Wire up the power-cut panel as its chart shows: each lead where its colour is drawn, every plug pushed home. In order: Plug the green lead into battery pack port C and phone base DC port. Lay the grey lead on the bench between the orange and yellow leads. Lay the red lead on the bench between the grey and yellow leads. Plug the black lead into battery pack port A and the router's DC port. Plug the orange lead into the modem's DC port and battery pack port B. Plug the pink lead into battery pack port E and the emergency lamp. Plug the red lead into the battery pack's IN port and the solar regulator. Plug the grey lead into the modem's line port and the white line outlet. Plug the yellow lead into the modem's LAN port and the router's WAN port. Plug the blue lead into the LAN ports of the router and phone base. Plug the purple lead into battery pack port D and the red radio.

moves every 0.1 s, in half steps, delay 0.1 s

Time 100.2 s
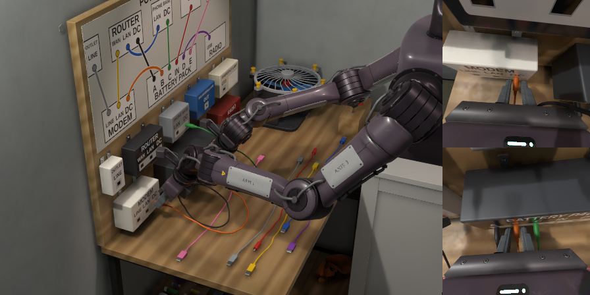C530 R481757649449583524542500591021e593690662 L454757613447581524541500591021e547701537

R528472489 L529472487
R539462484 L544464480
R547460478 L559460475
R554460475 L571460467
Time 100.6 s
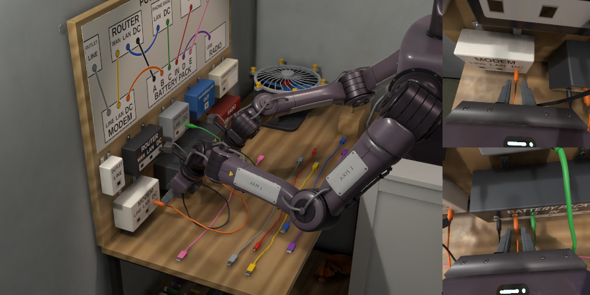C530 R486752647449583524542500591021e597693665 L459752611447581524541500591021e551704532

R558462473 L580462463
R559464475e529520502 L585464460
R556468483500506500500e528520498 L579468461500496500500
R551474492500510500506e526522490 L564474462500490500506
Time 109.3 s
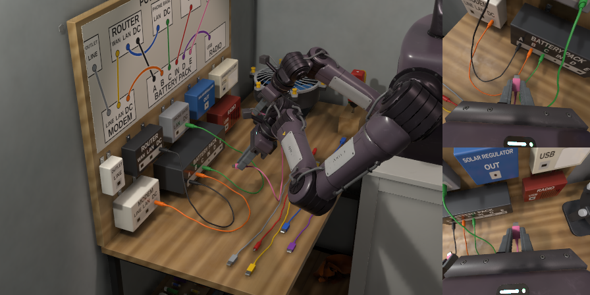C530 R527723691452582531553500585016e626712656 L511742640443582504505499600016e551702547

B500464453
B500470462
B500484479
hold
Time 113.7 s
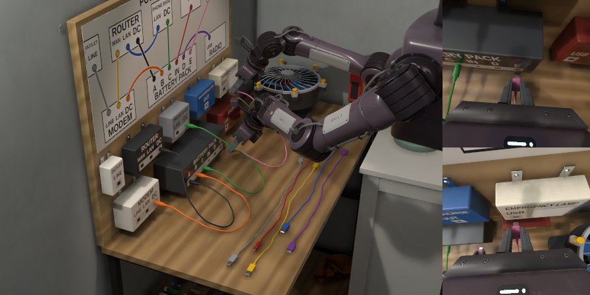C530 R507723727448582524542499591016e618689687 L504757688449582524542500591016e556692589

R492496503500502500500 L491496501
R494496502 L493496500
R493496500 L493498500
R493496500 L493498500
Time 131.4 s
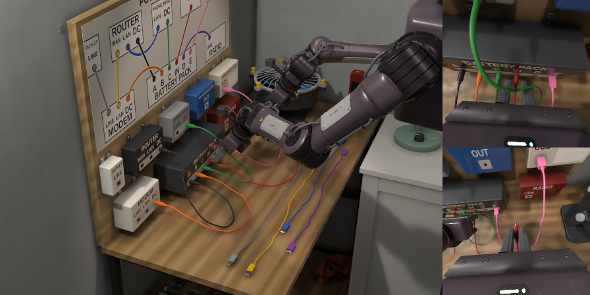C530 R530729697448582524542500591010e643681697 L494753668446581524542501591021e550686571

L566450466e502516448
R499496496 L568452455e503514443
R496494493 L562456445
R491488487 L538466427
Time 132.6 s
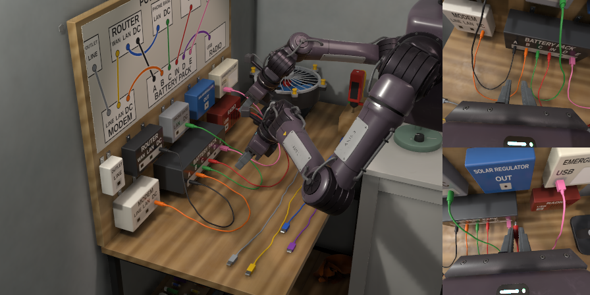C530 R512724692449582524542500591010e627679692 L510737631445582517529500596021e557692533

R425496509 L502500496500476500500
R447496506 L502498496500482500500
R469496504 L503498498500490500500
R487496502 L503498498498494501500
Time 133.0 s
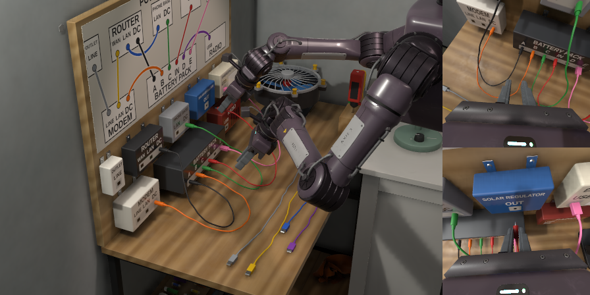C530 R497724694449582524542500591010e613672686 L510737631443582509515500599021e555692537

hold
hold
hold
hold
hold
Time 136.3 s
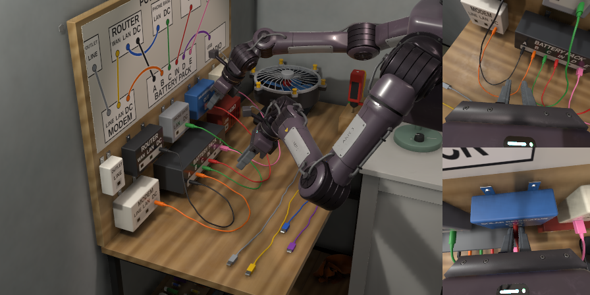C530 R488723699451584523542500591010e601663679 L510737631443582507513501599021e555692538

hold
hold
hold
hold
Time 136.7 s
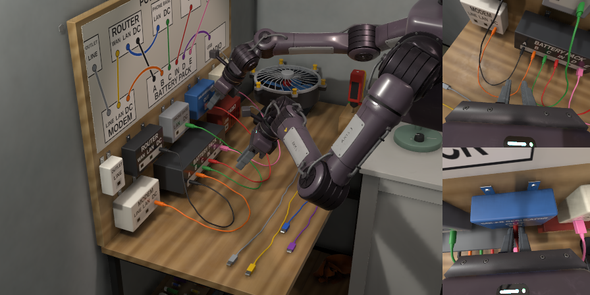C530 R488723699450584523542500591010e602664681 L510737631443582507513501599021e555692538

R500494500
R500494500501502502511
hold
hold
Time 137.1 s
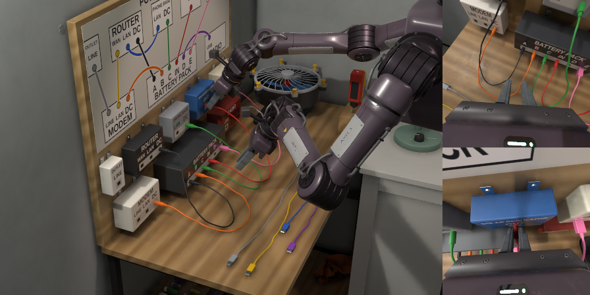C530 R488723699451584523543500590010e602664681 L510737631443582507513501599021e555692537

hold
hold
hold
R506498498
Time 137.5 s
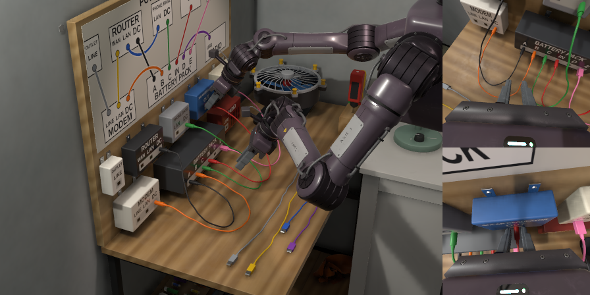C530 R488723699450584524543500590021e602664681 L510737631443582507513501599021e555692537

R511492495
R519484492
R534472487
R549468480
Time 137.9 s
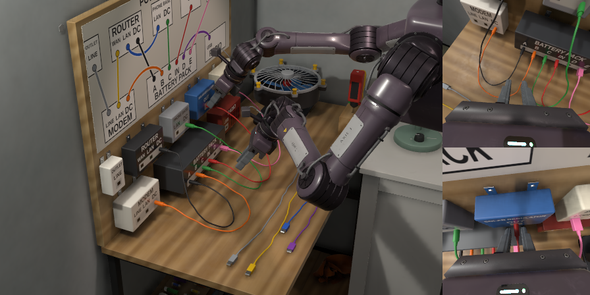C530 R490721698450583524543500590021e604666682 L510737631443582507513501599021e555692537

R564474474498502501500 L503500493500498500500
R576484474500508500504 L501500487500494500504
R579496479500520500500 L500502474500486500500
R576506484500528500500 L498506461500478500500
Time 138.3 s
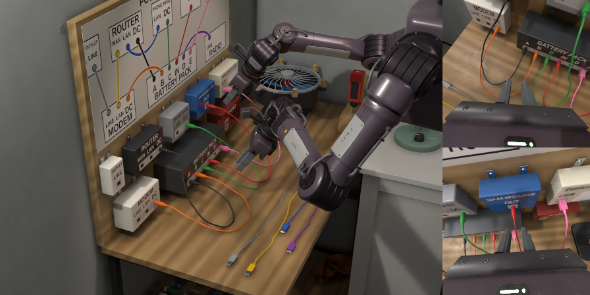C530 R505716693451583526547500588021e615674687 L510737629443582505509500600021e555692537

R573514488502534499500 L495510453500476500500
R572516493502538499500 L495510448500474500500
R570516494500538500500 L496508447500472500500
R570514494501538502500 L496508447498472501500
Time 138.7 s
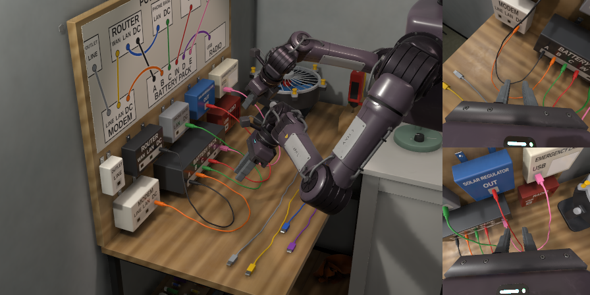C530 R520719690459583538568500573025e625684684 L508739618443582494490500600025e556692533

R572514493503538501500 L496510447498472501500
R572516493502540499500 L498510446500472500500
R572516493502540499500 L498508446500472500500
R571514491502538499500 L496508447500472500500
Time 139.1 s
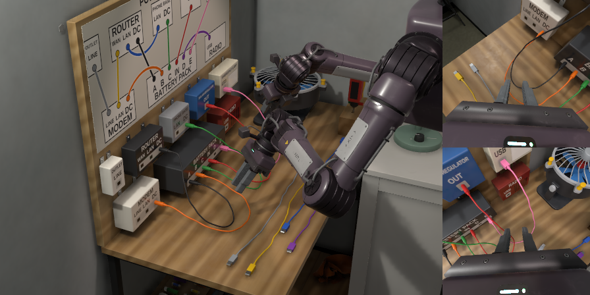C530 R536722689471582549586500550025e633692679 L507742607446582482469501595025e557691529

R572514493501536502500e527520480 L497510449500472500500
R572514493501538502500e527518480 L499510448498472501500
R569518493502538499500 L499508448498474501500
R568524494502536499500 L499510451500474500500
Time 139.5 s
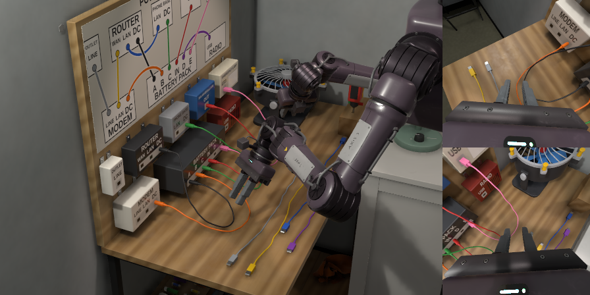C530 R551726687486582556597501524025e641697674 L506744595451582470450501586025e559691525

R555542497500534500500 L500514452500474500500
R543564500500530500500 L499516455500476500500
R531588503502528499500 L499520458500476500500
R522598507500524500500 L499524458500476500500
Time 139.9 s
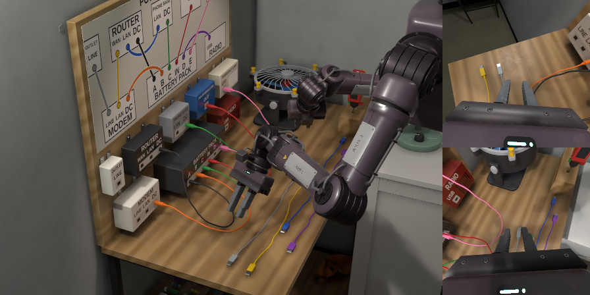C530 R562737687500581558600500499025e647698674 L506747585457582462434501575025e561691522

R514592507500520500500 L499526455498476501500
R509576506500516500500 L500528452498474501500
R499550506498510501500 L501532447501472502500
R492526506498504501500 L501534444500472500500
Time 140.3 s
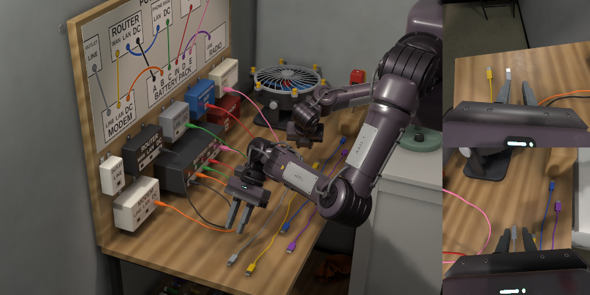C530 R564755689509581558599500485025e644696677 L505753576464582455422501563025e564692521

R489510505 L501526454500476500500
R492504503 L500514471500484500500
L503506486500492500500
hold
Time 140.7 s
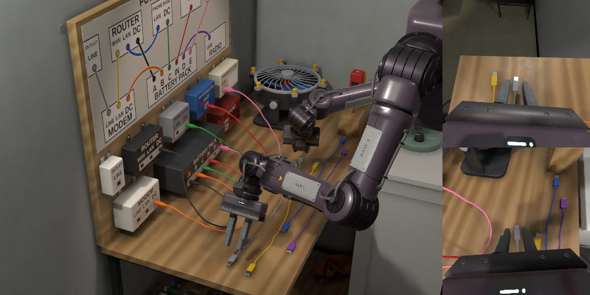C530 R562759690510581558599500483025e641695677 L505759566473582449412501548025e567693520

R503498501
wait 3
L501498502
hold
L504498502
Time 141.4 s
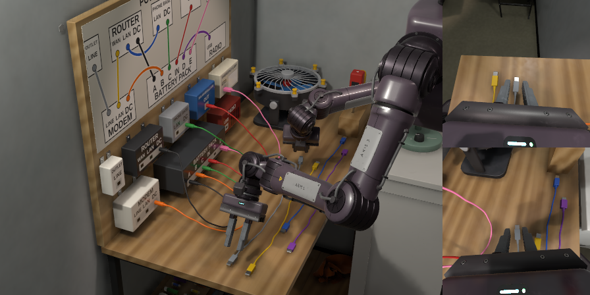C530 R562759690510581557599500484025e641695678 L505759566473582449412501547025e567694520

hold
hold
hold
R503522498500504500500 L502520499499502503500
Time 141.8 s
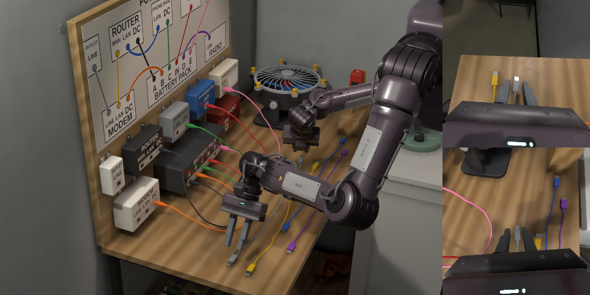C530 R562759690510581557599500484025e641695678 L505759566473582449412501547025e567694520

R503542498498508501500 L501540502499504503500
R503542498 L501538502
R502530499 L503528501
R503520501 L503520501
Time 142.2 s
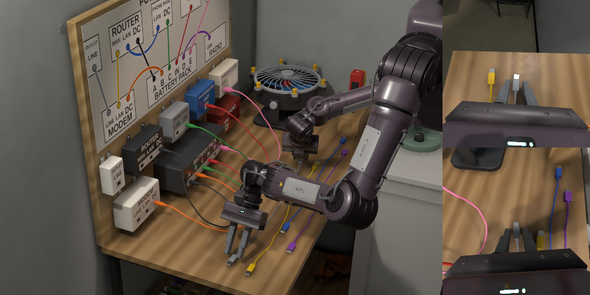C530 R562767689512582557598500480025e639695677 L505767566472582449413500549025e567694522

R503512501 L503512501
R504506499 L502506499
hold
hold
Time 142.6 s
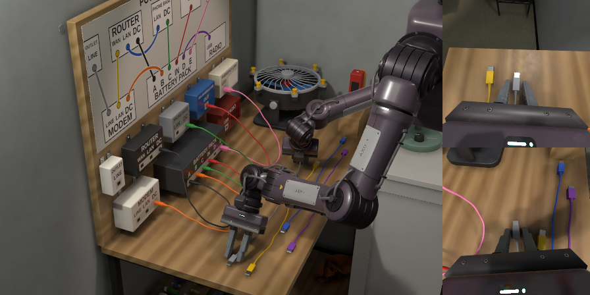C530 R562769689511582557598500480025e638694677 L505769566472582450413500549025e568695523

R502500499500500500475 L502500499500500500475
hold
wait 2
R501500502
hold
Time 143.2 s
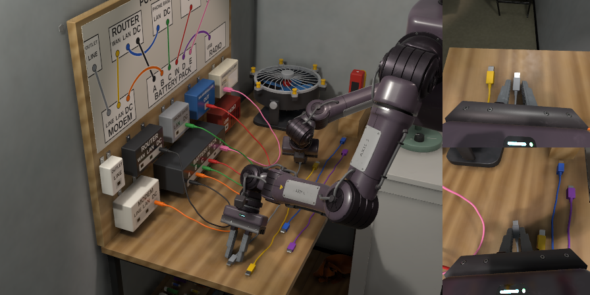C530 R562769689511582557598500480014e638694677 L505769566472582449413500549016e568695523

hold
hold
R503490501 L502490499
R502476499 L503476501500502500500
R500456493500494500500 L506456506500508500500
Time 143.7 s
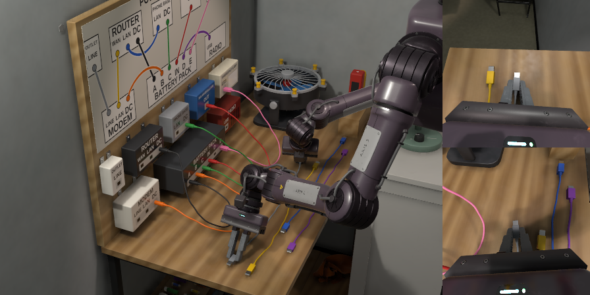C530 R562768689511582556598500480014e638694677 L505769566472582450413500549014e568695523

R498440487500484500500 L512438511500514500500
R497430478500474500500 L520428516500524500500
R494426473500470500500e515506497 L523426523500532500500
R493434476500470500500 L519434533500536500500
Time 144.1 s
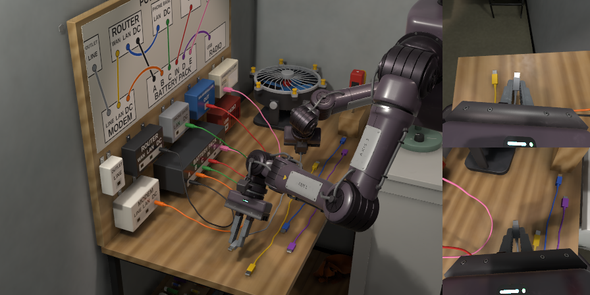C530 R561758687506582557599500489014e643695678 L506758568468582452417500556014e567691517

R491450482500474500500 L513446542500538500500
R490470492502480499500 L506462553500538500500
R490486499500486500500 L503476563500538500500
R491494504500490500500 L501484567500536500500
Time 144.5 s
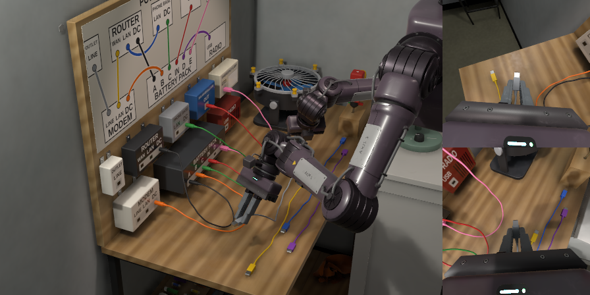C530 R559745682493582557599500512014e645696678 L510745578454582465439500579014e564688513

R490494507500492500500 L500486569500536500500
R492494506500492500500 L503486570500538500500
R492494506498490501500 L503486570501538502500
R492496506500490500500 L502486568501538502500
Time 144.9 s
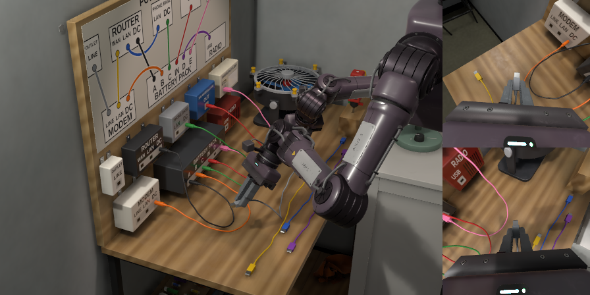C530 R556744683490582557598500519014e644695679 L510742593447582479463500593014e560688517

R492496506500492500500 L502486568500538500500
R492496506500492500500 L503486570502538499500
R490494507501490502500 L505484569502538499500
R490494507501490502500 L504484567500538500500
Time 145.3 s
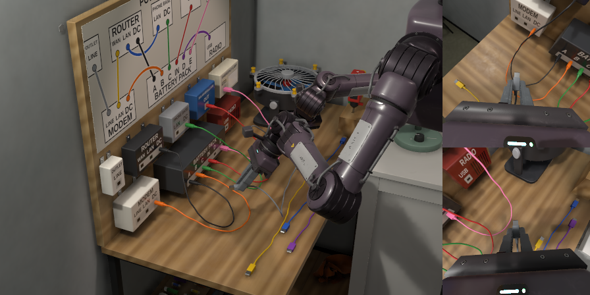C530 R554743685486582556597500525014e644694681 L510739608443582495492500600014e558689522

R492494506500490500500 L505486569500538500500
R492496506498490501500 L505486569500538500500
R491494504498492501500 L505486569501538502500e501512535
R491494504500492500500 L505484569503538501500e501512538
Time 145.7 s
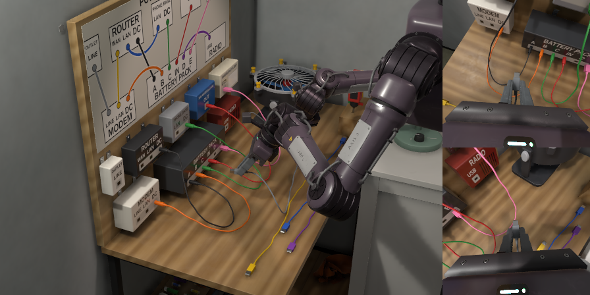C530 R552743686481582555595500532014e643692684 L510736622444582510517500598014e559692528

R491496504500490500500 L505486566502536499500
R492496506500490500500 L504486564500536500500
R492494503500492500500 L506486560500534500500
R495496503500494500500 L506488546500526500500
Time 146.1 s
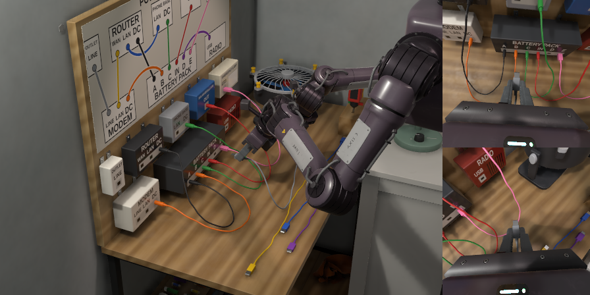C530 R549742687477582553592500539014e643691686 L511733639449582527547500588014e559695536

R498498501 L506492527500516500500
R500498500 L502496511
hold
L502498499
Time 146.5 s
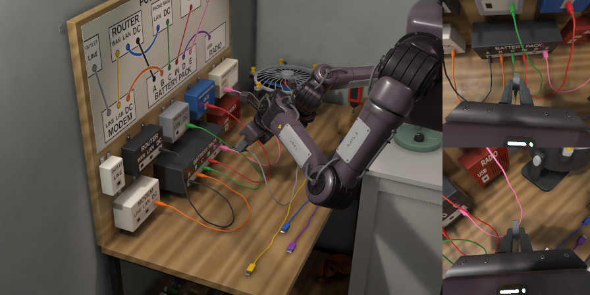C530 R548742688476582552591500542014e642690686 L511732646454582534559500581014e560696542

hold
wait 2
L501500497
hold
L502500496
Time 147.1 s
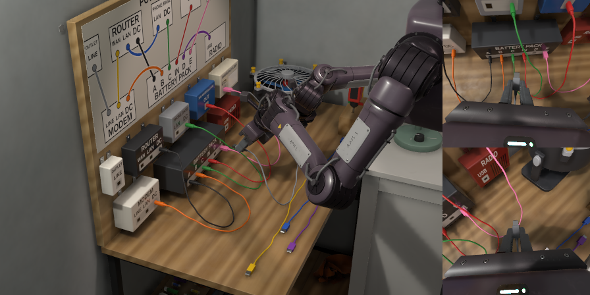C530 R548742688476582552591500542014e642690686 L511732646453582534559500581014e560696542

hold
hold
hold
B500503503
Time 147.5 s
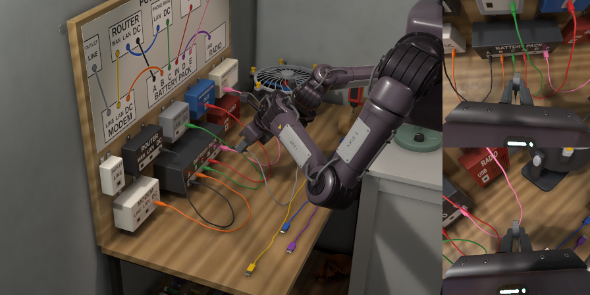C530 R548742688476582552591500542014e642690686 L511732645453582534559500581014e560696541

B501511511
B501522523
B502533536
B502543546
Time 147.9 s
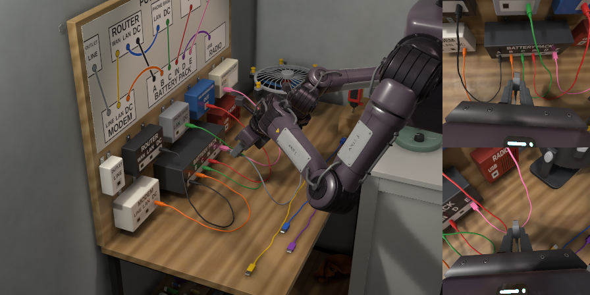C530 R540742679473582550589501546014e636690683 L506732635452582531555501584014e559696535

B502551554
L500498496502502499500 B502556559
B502558561
B502558561
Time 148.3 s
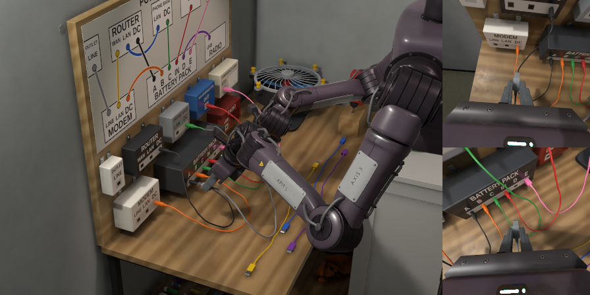C530 R512742640465582546580500561014e609690662 L485732591448582524540499591014e557696504

B502556559
B502550554
B502543546
B502534537
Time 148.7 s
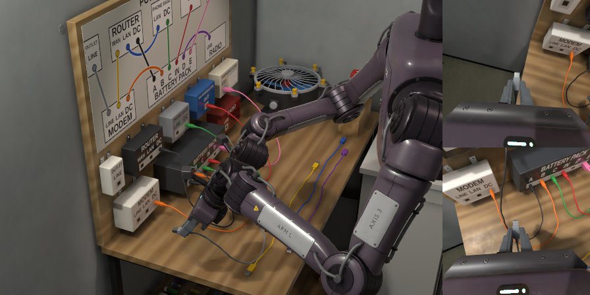C530 R492741596458582539568500573014e582690635 L474732544445582515524499597014e559696470

L505496507 B501523525
B500512513
hold
hold
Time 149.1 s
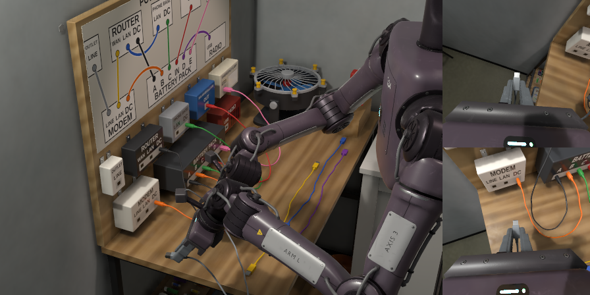C530 R487741580455582536563500578014e572690621 L473732526444582511518499598014e563696455

hold
hold
hold
hold
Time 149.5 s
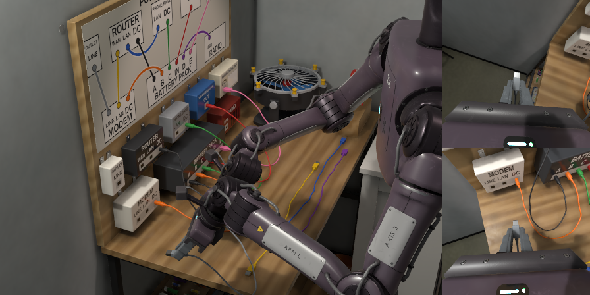C530 R487742581455582536563500578014e572690621 L473732527444582510518500598014e563696455

hold
L502498502
hold
hold
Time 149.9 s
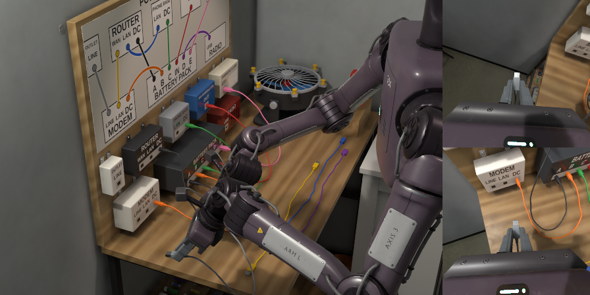C530 R487741580455582536563500578014e572690621 L473732527444582511518500598014e563696455

R496502501500498500500 L500498502500502500500
R486506502500496500500 L497496504500504500500
R469512506500494500500 L487496512500506500500
R451520510500490500500 L480496521500510500500
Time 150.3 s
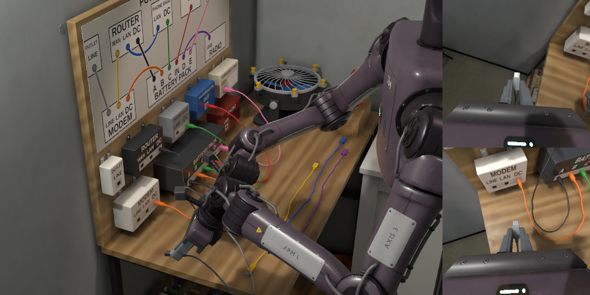C530 R484743581455582535562500579014e571689622 L472732528444582512520500598014e562696456

R438526516500486500500 L477494527500514500500
R432530517498486500500 L474492530500514500500
R429530515498484500500 L474492530500514500500
R431530513500484502500e454466484 L473492528500516502500
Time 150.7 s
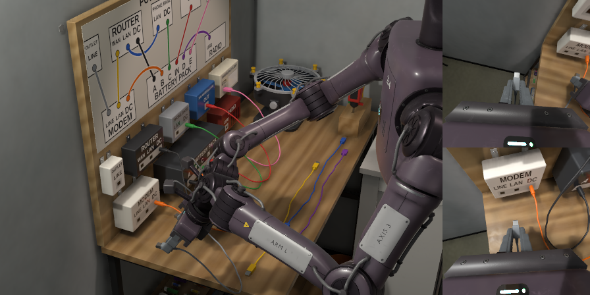C530 R470749584452582531554500584014e562682623 L466731534446582517529500596014e558696461

R433528515500484502500e457470477 L475492525500516502500
R437526512498486500500e462480469 L477492525500514500500
R451522510498488500500 L482494520500510500500
R469512506500492500500 L490496513500506500500
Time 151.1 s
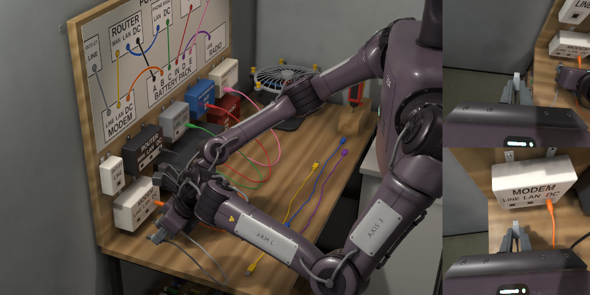C530 R455756588449582525545500589014e553676618 L460730539447582523540500592014e553694466

R484504502 L495494507500504500500
R496500499500498502500
hold
R504498499
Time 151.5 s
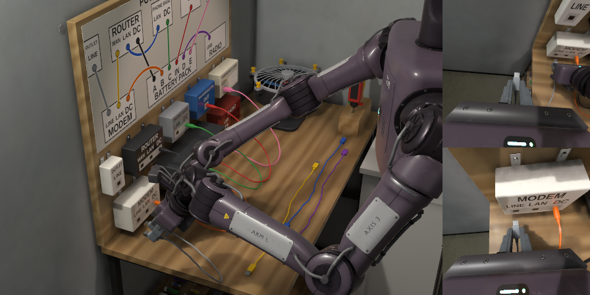C530 R451758588448582524542500591014e550675615 L458729541448582524542500591014e551694468

hold
R500498502
R497496504
R495496505500502502500
R493496505
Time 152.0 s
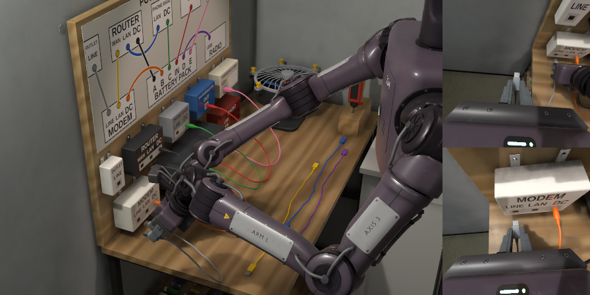C530 R451758589448582524542500591014e550675615 L458729541448582524542500591014e551694468

R493496505500500502500
R493494507501500504500
R495496507
R495496507
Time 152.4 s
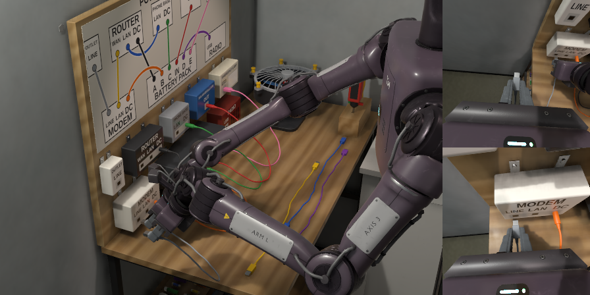C530 R449757590446581525543501590014e550675615 L458729541448582524542500591014e551694468

R495498505
R492498503
R492498503
R493498505
